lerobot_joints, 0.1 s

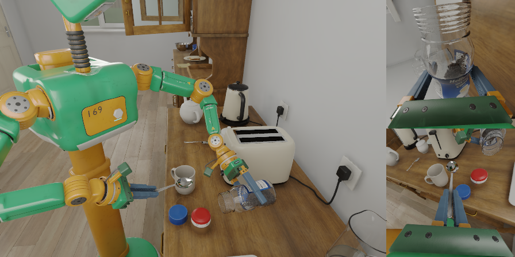R joints 42 55 -78 125 -108 29 -2, 286 18 918, 12 82 -57, 87 -36 -33, 10. L joints 68 52 -110 84 -32 -22 -155, 537 207 890, 84 -24 -48, -42 27 -87, 73. Torso joints 835. Camera 692 -283 1419, -56 67 -49, 77 64 1
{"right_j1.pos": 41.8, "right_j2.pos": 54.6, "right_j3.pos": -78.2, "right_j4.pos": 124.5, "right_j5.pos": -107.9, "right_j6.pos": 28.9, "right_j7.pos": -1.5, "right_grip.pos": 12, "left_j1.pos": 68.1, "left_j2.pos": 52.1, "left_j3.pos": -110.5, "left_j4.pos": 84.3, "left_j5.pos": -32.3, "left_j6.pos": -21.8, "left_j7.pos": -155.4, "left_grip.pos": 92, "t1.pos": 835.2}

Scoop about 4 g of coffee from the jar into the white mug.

{"right_j1.pos": 35.9, "right_j2.pos": 56.8, "right_j3.pos": -74.2, "right_j4.pos": 122.8, "right_j5.pos": -122.2, "right_j6.pos": 22.9, "right_j7.pos": 1.7, "right_grip.pos": 0, "left_j1.pos": 68.4, "left_j2.pos": 52.2, "left_j3.pos": -110.8, "left_j4.pos": 84.7, "left_j5.pos": -31.8, "left_j6.pos": -21.9, "left_j7.pos": -155.6, "left_grip.pos": 80, "t1.pos": 835.4}
